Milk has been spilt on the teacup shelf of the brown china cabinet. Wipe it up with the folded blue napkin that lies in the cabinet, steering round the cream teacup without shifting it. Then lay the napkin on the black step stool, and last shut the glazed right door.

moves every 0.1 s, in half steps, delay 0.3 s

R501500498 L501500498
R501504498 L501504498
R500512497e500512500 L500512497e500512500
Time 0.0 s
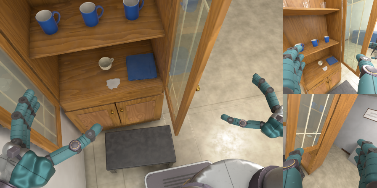C563 R617752370431512572563461567202t500381732i537616735m500616735r463616735e728644315 L434671319537516592592509461202t500620732i537383734m500383734r463383734e451557241

R498522499e500524500 L500522497e500524500
R498532499e500534500 L501532498e503534500
R501540498e500542500 L501540498e500542500
R501550498e500552500 L501552498e494548501
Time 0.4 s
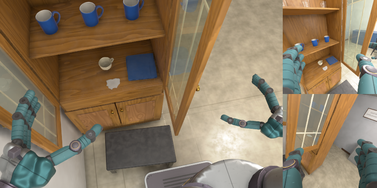C563 R617754370431512572563461567202t500381732i537616735m500616735r463616735e728645315 L434673319537516592592509461202t500620732i537383734m500383734r463383734e451558241

R501552498e500554500 L500552497e492550501
R500550500e500550500 L500548497e494546501
R500544500e500544500 L501544498e497542500
R501538498e500538500 L501540498e500538500
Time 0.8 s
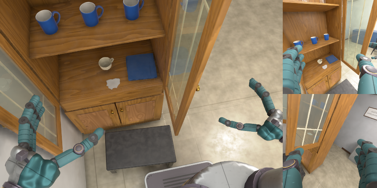C563 R617764370431512572563461567202t500381732i537616735m500616735r463616735e728654315 L434682319537516592592509461202t500620732i537383734m500383734r463383734e450567241

R501536498e500534500 L501536498e503536500
R500540497e500538500 L500538497e503538500
R500542497e500542500 L501542498e500542500
R501540498e500540500 L501542498e500540500
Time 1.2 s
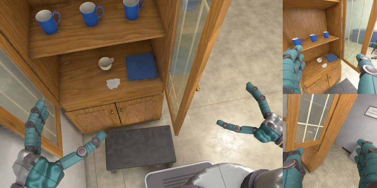C563 R617773370431512572563461567202t500381732i537616735m500616735r463616735e728664315 L434692319537516592592509461202t500620732i537383734m500383734r463383734e449577241

R500536500e500536500 L501538498e503538500
R500542500e500540500 L500540497e500540500
R501540498e500540500 L500540497e501540498
R501540498e500540500 L501540498e500540500
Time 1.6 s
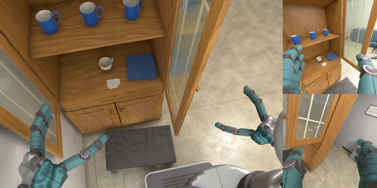C563 R617782370431512572563461567202t500381732i537616735m500616735r463616735e728673315 L434700319537516592592509461202t500620732i537383734m500383734r463383734e449585241

R501540498e500538500 L501538498e502538501
R498540499e500540500 L501540498e502538501
R498538499e500538500 L500540500e501540498
R501540498e500540500 L500540500e501540498
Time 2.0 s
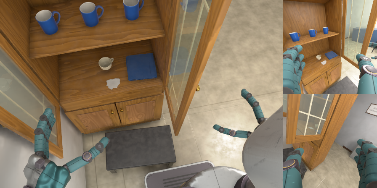C563 R617791370431512572563461567202t500381732i537616735m500616735r463616735e728681315 L434709318537516592592509461202t500620732i537383734m500383734r463383734e449594241

R501536498e500536500 L500536497e504538498
R501528498e500528500 L501528496e511532499
R501516498 L501516498e508520499
L501506498
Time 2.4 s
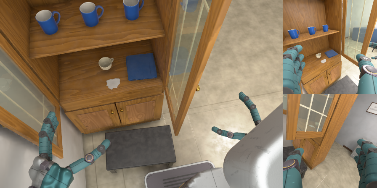C563 R617799370431512572563461567202t500381732i537616735m500616735r463616735e728690315 L434718319537516592592509461202t500620732i537383734m500383734r463383734e450603241

hold
hold
hold
hold
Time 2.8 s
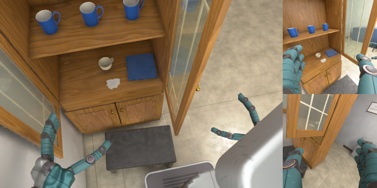C563 R617802370431512572563461567202t500381732i537616735m500616735r463616735e728693315 L434720319537516592592509461202t500620732i537383734m500383734r463383734e451607241

Lt500496502i500502501m500502501r500502501
Lt500462514i500512506m500512506r500512506
Lt500408516i500546515m500546515r500546515
Lt500364497i500581515m500581515r500581515
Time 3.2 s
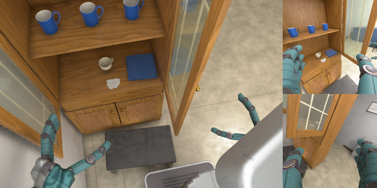C563 R617802370431512572563461567202t500381732i537616735m500616735r463616735e728693315 L434721318537516592592509461202t500619732i537383734m500383734r463383734e451607241

Lt500354465i500577509m500577509r500577509
Li500560500m500560500r500560500
Lt500446470i500531497m500531497r500531497
Lt500469479m500528498
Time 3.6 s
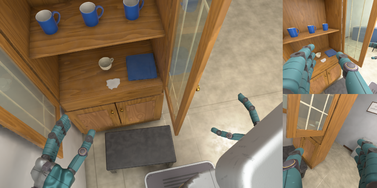C563 R617802370431512572563461567202t500381732i537616735m500616735r463616735e728693315 L434721319537516592592509461011t500494741i537454752m500454752r463454752e451607241

Lt500474482m500534497
L502506501499502502500t500474481m500535497
L507526511495504504500t500474480m500533497
L514550521489508507500t500472477
